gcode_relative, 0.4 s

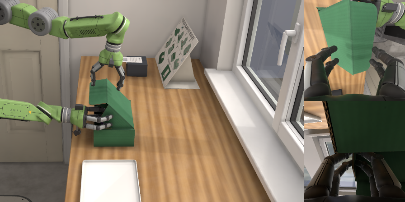R 591 -108 120, 100 -5 -6, 5 100 5, 0, tips 18 -7 146, 18 5 145, -18 7 146, -18 -6 145. L 575 9 219, -14 2 -99, -99 1 14, 85, tips 18 51 147, 18 -50 147, -18 -50 147, -18 50 147. Base. Camera 598 -1522 954, 10 88 -47, 100 -7 7

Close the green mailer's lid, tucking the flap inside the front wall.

T1 G91 G1 X0.1 Y-0.4 Z-0.1
T2 G91 G1 X-4.4 Y-6.6 Z-32.9 A-0.4 B2.9 C1.3 S85.3
